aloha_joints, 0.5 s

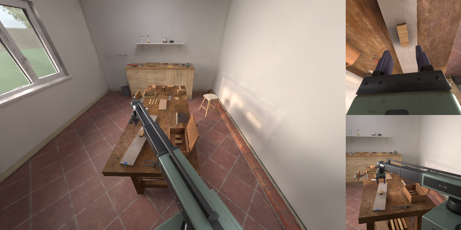R joints -1 185 185 0 -90 39, 820 15 139, 0 0 -100, 62 79 0, 55. Torso joints 712. Base. Camera 33 128 750, 72 -39 -57, -47 -88 0
[-0.019, 0.185, 0.185, 0.000, -1.569, 0.684, 0.59, 0.712, 0.000, 0.000, 0.000]

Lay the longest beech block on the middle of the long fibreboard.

[-0.019, 0.185, 0.185, 0.000, -1.570, 0.684, 0.59, 0.718, 0.000, 0.000, 0.000]
